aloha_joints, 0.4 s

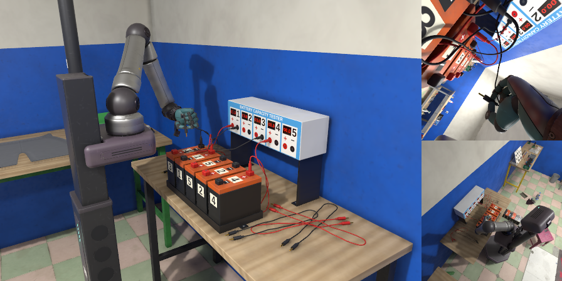R joints -53 49 -21 121 135 -86 -105, 287 -42 1123, -64 -77 -6, 76 -64 5, 0, tips 18 36 105, 19 56 108, 6 45 63, -10 43 56, -22 42 51. Torso joints 829. Base. Camera -305 -1214 1502, 49 81 -32, 85 -52 -2
[-0.932, 0.852, -0.362, 2.114, 2.354, -1.503, -1.833, 0.00, 0.018, 0.036, 0.105, 0.019, 0.056, 0.108, 0.006, 0.045, 0.063, -0.010, 0.043, 0.056, -0.022, 0.042, 0.051, 0.829, 0.000, 0.000, 0.000]

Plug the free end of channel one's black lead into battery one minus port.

[-0.908, 0.989, -0.313, 2.101, 2.401, -1.415, -1.737, 0.00, 0.023, 0.059, 0.092, 0.024, 0.034, 0.092, 0.006, 0.045, 0.062, -0.011, 0.043, 0.056, -0.021, 0.041, 0.051, 0.828, 0.000, 0.000, 0.000]
